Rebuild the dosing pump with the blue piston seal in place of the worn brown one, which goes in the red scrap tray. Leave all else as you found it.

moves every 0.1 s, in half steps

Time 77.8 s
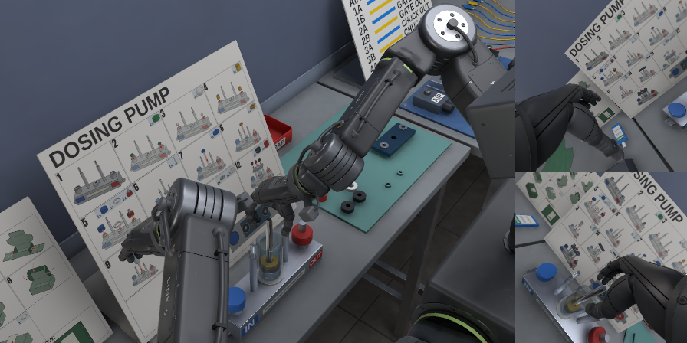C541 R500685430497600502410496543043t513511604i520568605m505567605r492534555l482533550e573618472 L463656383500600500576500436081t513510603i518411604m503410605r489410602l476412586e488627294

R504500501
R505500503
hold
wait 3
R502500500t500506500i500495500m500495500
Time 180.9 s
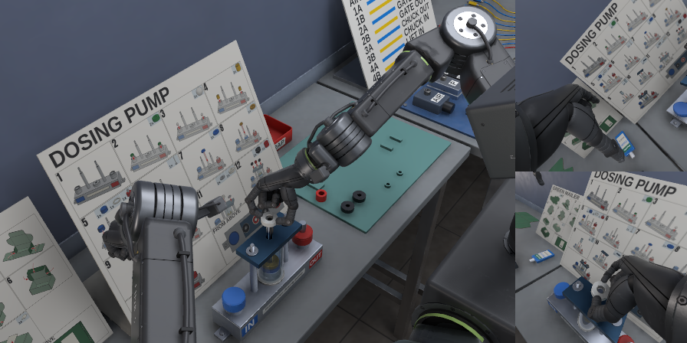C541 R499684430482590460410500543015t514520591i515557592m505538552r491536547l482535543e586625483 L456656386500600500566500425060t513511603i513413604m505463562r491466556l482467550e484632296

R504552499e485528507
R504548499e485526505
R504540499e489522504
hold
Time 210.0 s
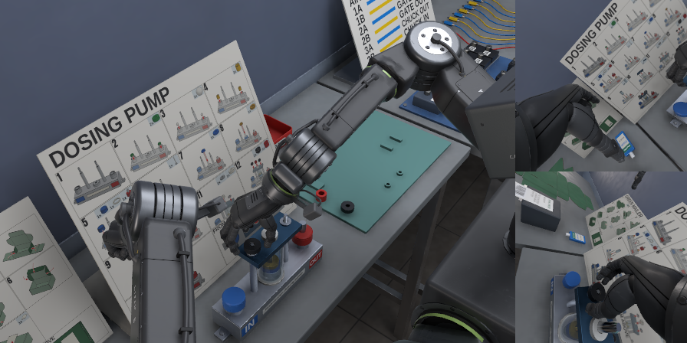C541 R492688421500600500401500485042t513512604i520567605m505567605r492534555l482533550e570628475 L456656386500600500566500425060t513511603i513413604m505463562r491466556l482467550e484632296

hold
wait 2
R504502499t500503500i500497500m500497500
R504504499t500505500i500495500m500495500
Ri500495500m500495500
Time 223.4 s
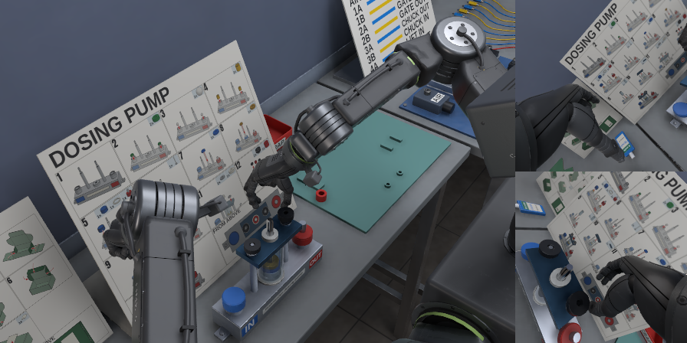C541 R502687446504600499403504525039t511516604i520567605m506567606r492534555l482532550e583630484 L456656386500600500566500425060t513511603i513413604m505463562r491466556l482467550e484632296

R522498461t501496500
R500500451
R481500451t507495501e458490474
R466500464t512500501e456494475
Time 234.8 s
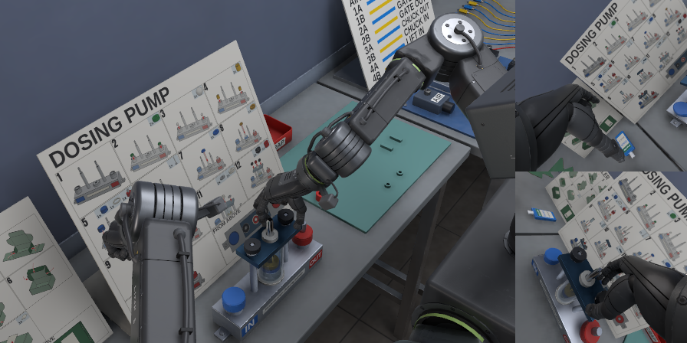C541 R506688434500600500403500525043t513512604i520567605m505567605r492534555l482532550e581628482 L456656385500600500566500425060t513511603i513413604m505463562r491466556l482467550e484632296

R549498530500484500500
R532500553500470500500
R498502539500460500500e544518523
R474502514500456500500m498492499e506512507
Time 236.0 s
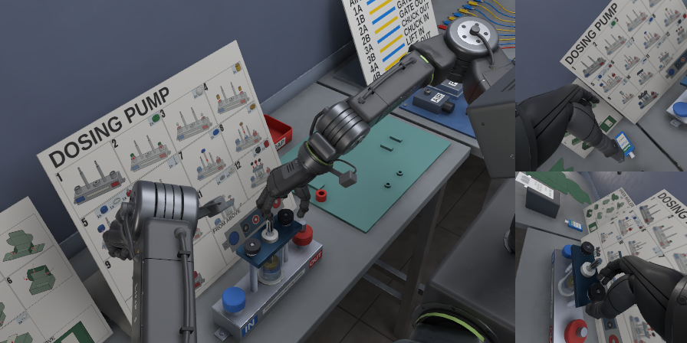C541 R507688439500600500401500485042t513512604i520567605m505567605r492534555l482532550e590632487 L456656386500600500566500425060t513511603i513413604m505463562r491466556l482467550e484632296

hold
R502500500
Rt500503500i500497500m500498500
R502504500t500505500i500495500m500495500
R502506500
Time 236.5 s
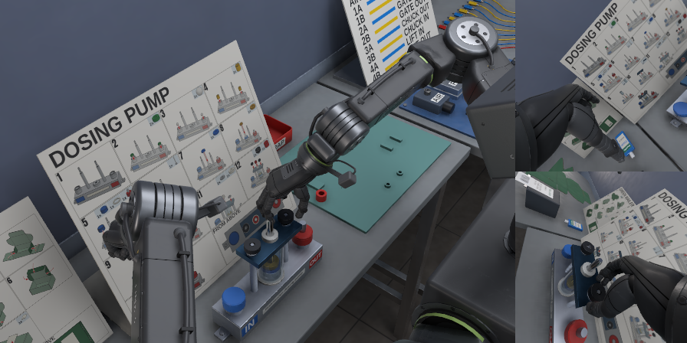C541 R507689439500600500401500485036t513515604i520564605m505564605r492534555l482532550e590632487 L456656386500600500566500425060t513511603i513413604m505463562r491466556l482467550e484632296

Rt500504500i500495500m500495500
Rt500504500i500495500m500495500
R504500499i500495500m500495500
Rt500499500i500495500m500495500
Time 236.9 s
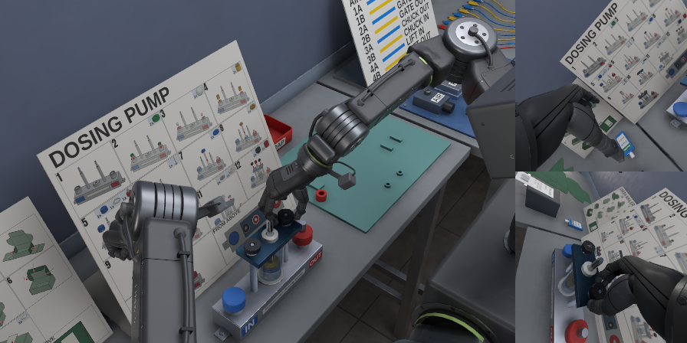C541 R507689439500600500401500485028t513518604i520558605m505558605r492534555l482532550e590632487 L456656386500600500566500425060t513511603i513413604m505463562r491466556l482467550e484632296

Ri500495500m500495500
Ri500495500m500498500
Rt500501500i500499500m500499500
Rt501522494i499491497m500491496r500500499l500501499
Rt504541483i497481492m499481491r500500498l500500498
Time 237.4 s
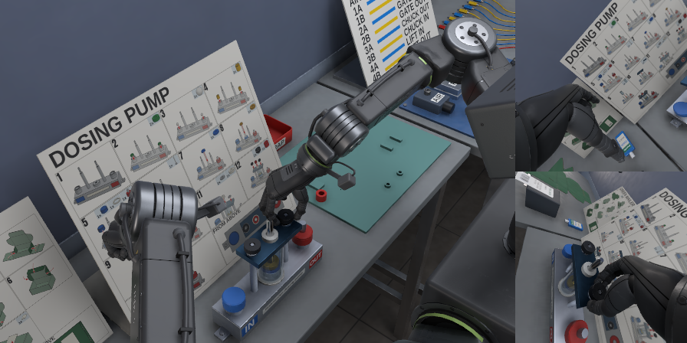C541 R507689439500600500401500485024t513518604i520555605m505556605r492534555l482533550e590632487 L456656386500600500566500425060t513511603i513413604m505463562r491466556l482467550e484632296

Rt507549470i496474487m499475485l501500498
Rr500500498l501500498
R502498502500502500500t507548469i496472486m499473484r500500498l501501498
R500498502500520500500m500473485r500500498
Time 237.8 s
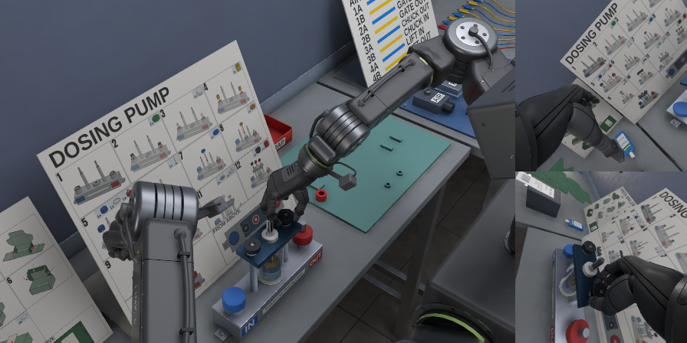C541 R507689439500600500401500485019t514522604i521553605m503555605r492534552l483533547e590633487 L456656385500600500566500425060t513511603i513413604m505463562r491466556l482467550e484632296

R501498504500540500500i495474487r500500498l500500498
R503498503500554500500
R503498503500560500500t506547469r500500498l500500498e473476481
R502500502500562500500
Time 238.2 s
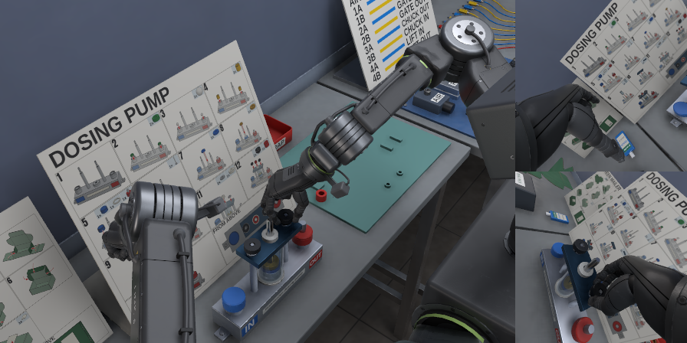C541 R507689439500600499401500512019t514521604i521552605m504555605r492534550l482533545e587630485 L456656385500600500566500425060t513511603i513413604m505463562r491466556l482467550e484632296

R502500502500562500500t505545472i495476488m499474485r500500498l500501498
R502498502502562500500t504540479i495480491m499477488r500501498e459474470
R504498501502558500500m499477488e461460461
R504498501500540502500t507544474i495477489m498474486l500501499
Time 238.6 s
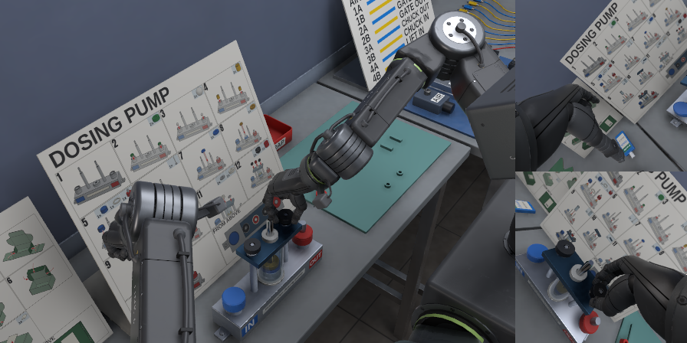C541 R507689439500600500411500546019t511521604i523551604m507556605r492535548l482534543e580626480 L456656386500600500566500425060t513511603i513413604m505463562r491466556l482467550e484632296

R504498501500522502500t509546471m497472484r499501499
Rt511547469i493477488m496471482
Rt512547469
hold
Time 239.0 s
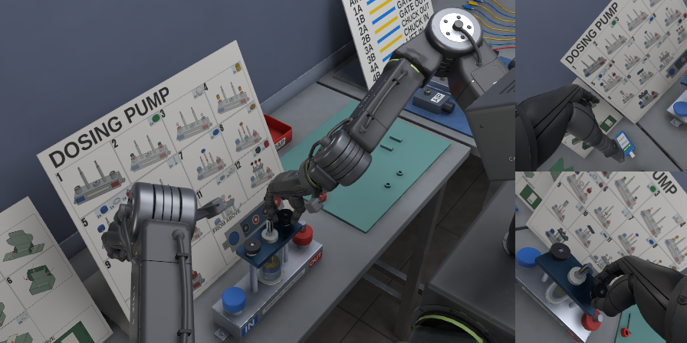C541 R506689438499600500416499554020t509522604i521552605m506556606r491536547l482535543e579623478 L456656385500600500566500425060t513511603i513413604m505463562r491466556l482467550e484632296

Rt512547469i495475487
R505500503t506528489i497487495m499484493e499492496
R505502503t499500500i500499500m499500500e498486492
Rt499500500i499500500m499501500e498486492
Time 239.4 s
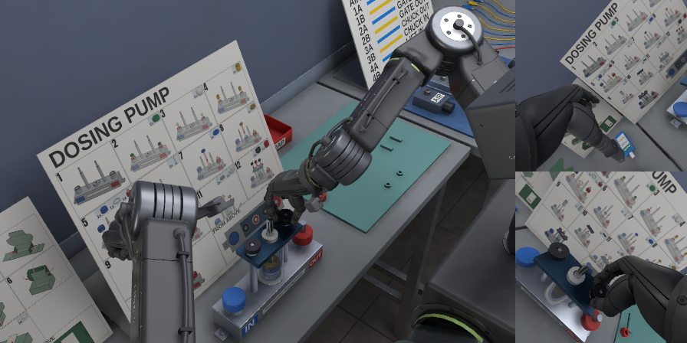C541 R507689439499600500416499554022t510520604i521553605m506556606r491536547l482535543e579622478 L456656386500600500566500425060t513511603i513413604m505463562r491466556l482467550e484632296

Rt499499500i500501500m499502500
Rt500499499i500501499m500502500
Rt500499499i500502499m500502500
R504492499t501494500i499508500m500507500r500500502l500499503e503490495
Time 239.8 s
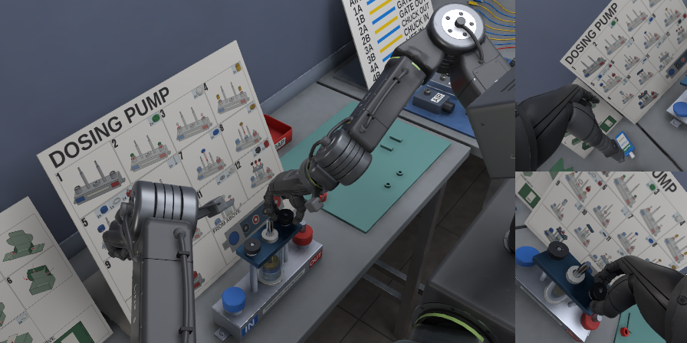C541 R507690439499600500416500554027t509518604i521556605m506559606r491536547l482535543e579621477 L456656386500600500566500425060t513511603i513413604m505463562r491466556l482467550e484632296

R504478499t503488500i499516500m500512500r500499503e508478490
R508466509500498500500t503491500i499514500m500509499r500498506l500498505
R514460528t502495500i499507500
R525478552500496500500t501500500i500501500r500500503l500500503
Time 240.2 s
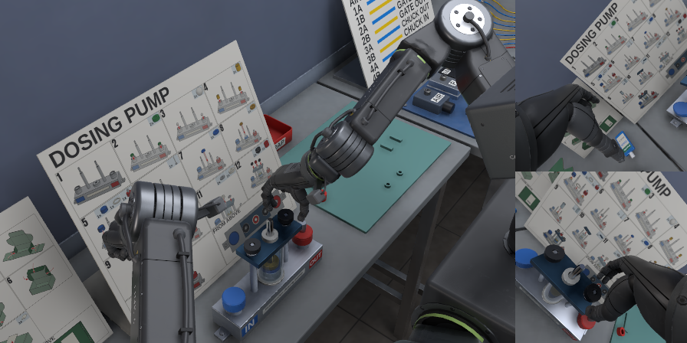C541 R507685441500600500416500554049t512508604i520570605m506569605r491534552l481533547e582618477 L456656385500600500566500425060t513511603i513413604m505463562r491466556l482467550e484632296

R534508575500496500500t501501501r500500502l501500501
R539540590500494500500r500500502l501500501
R543556597500494500500l501500501
R544562599500494500500l500500501
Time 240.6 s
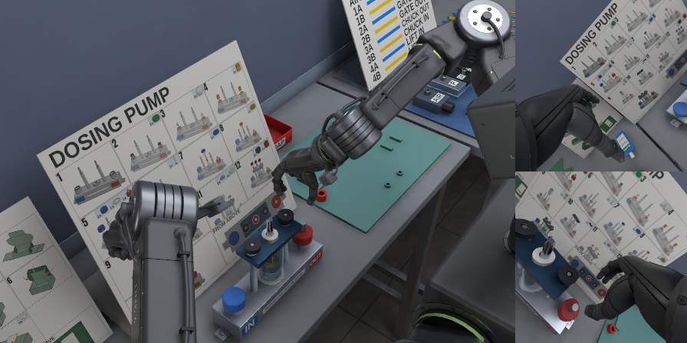C541 R512688452500600500414500551048t513509604i520569605m506569605r491534554l482533549e594623485 L456656386500600500566500425060t513511603i513413604m505463562r491466556l482467550e484632296

R546562601500494500500r500500501l500500501
R546562601500494500500
R546564601500494500500
R544564601502494500500
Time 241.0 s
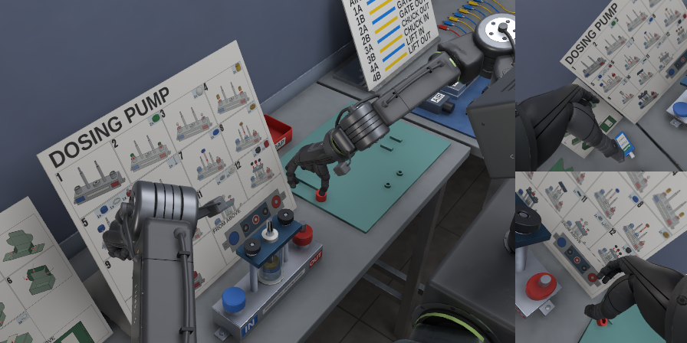C541 R521700472500600499412500548047t513509605i520569605m506570605r491534555l482533550e608634491 L456656386500600500566500425060t513511603i513413604m505463562r491466556l482467550e484632296

R544562601502494500500
R542566593502494500500e562562511
R537570580500494500500e547564508
R527570560e528552506
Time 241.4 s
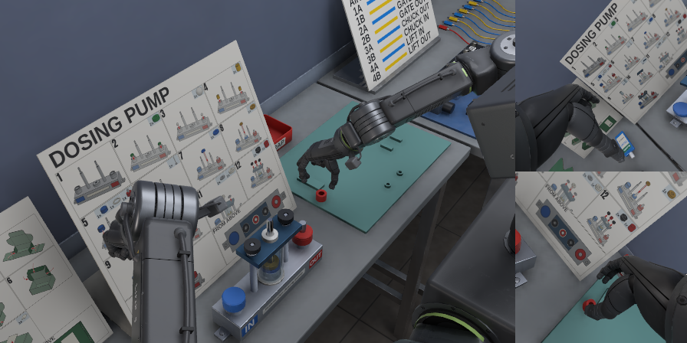C541 R528712488500600499410500544047t513509605i520569605m506570605r491534555l482533550e619644493 L456656386500600500566500425060t513511603i513413604m505463562r491466556l482467550e484632296

R517562533
R507544513
R502524502
hold
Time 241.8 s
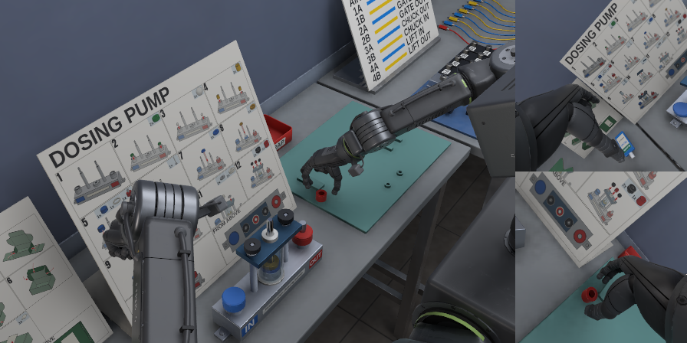C541 R529720492500600499410500544047t513509605i520569605m506570605r491534555l482533550e620649494 L456656386500600500566500425060t513511603i513413604m505463562r491466556l482467550e484632296

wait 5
R500498498
hold
hold
hold
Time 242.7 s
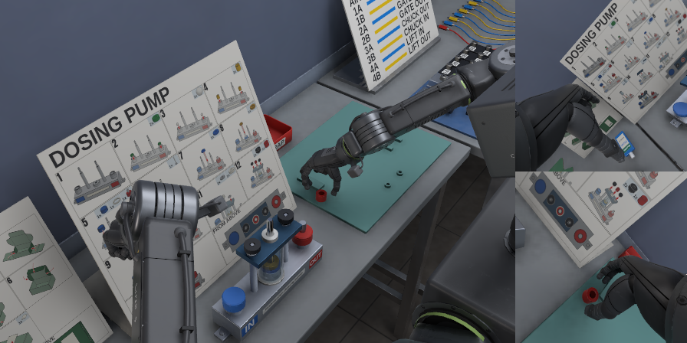C541 R529721492500600500410500544047t513509605i520569605m506570605r491534555l482533550e620649494 L456656386500600500566500425060t513511603i513413604m505463562r491466556l482467550e484632296

R502510498t500503500i500497500m500498500
R502520498t500505500i500495500m500495500
R502526498i500495500
R502524500t500504500i500495500m500495500
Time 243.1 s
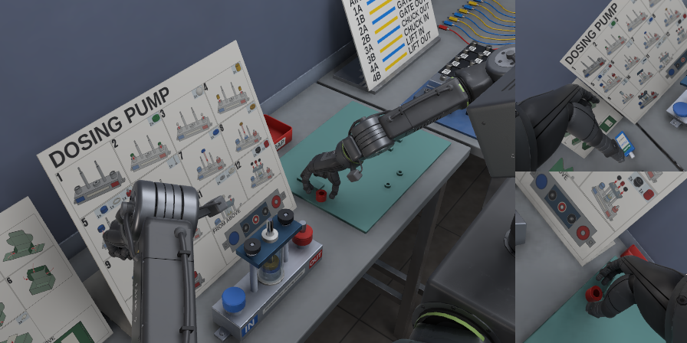C541 R529724492500600500410500544039t513513605i520565605m506565605r491534555l482533550e619650494 L456656386500600500566500425060t513511603i513413604m505463562r491466556l482467550e484632296

R502516500t500504500i500495500m500496500
R502508500t500504500i500495500m500496500
Rt500504500i500495500m500496500
Rt500504500i500496500m500496500
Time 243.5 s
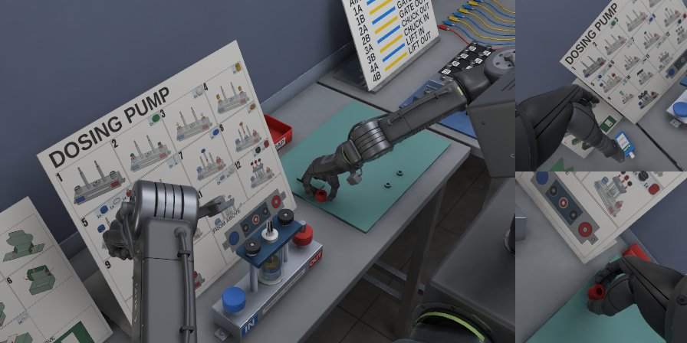C541 R529726492500600500410500544029t513518605i520559605m506560605r491534555l482533550e619651494 L456656386500600500566500425060t513511603i513413604m505463562r491466556l482467550e484632296

Rt499505500i500496500m500496500
Rt499505500i500496500m500496500
Rt500505500i500495500m500496500
Rt500505500i500495500m500496500
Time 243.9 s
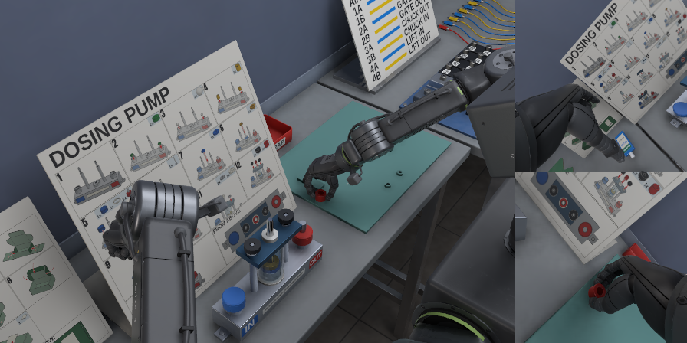C541 R529726492500600500410500544020t512522605i520554605m506556605r491534555l482533550e619651494 L456656386500600500566500425060t513511603i513413604m505463562r491466556l482467550e484632296

Rt500500499i500495500m499500500
Rt501506498i499499499m500499499
Rt501512496i499497498m500496498r500500498l501500498
Rt502515496i499496498m500495498
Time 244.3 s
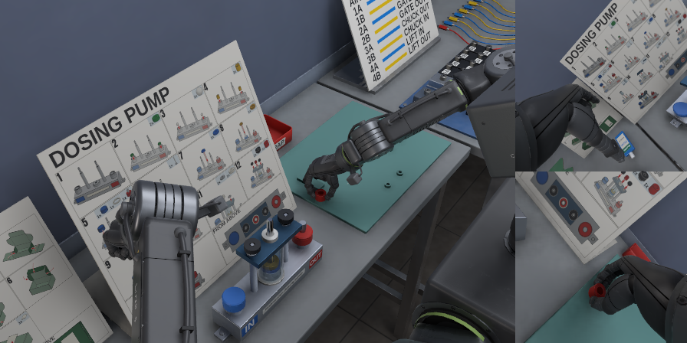C541 R529726492500600500410500544018t513524604i520554605m506556605r491534554l482533549e619651494 L456656386500600500566500425060t513511603i513413604m505463562r491466556l482467550e484632296

Rt501510498m500496499r500500497
Rl501500498
Rm500495499r500500498
R502496498t501510497r500500498l500500498
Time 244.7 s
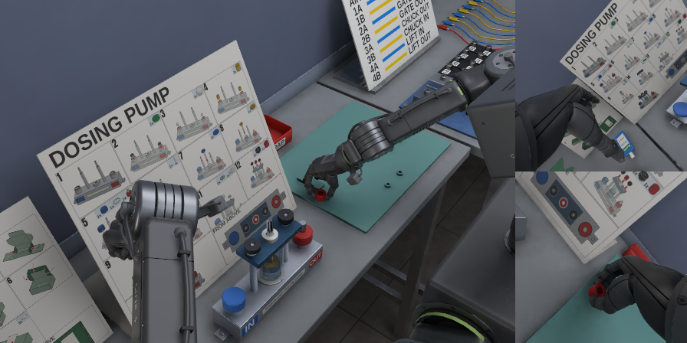C541 R529726492500600500410500544018t513524604i520554605m506556605r492534552l483533547e619651494 L456656386500600500566500425060t513511603i513413604m505463562r491466556l482467550e484632296

R502484498r500500498l500500498
R499466496t501511497m499495498r500500498
R495438487i499494498r500500498l500500498
R488416472r500501498e493460495
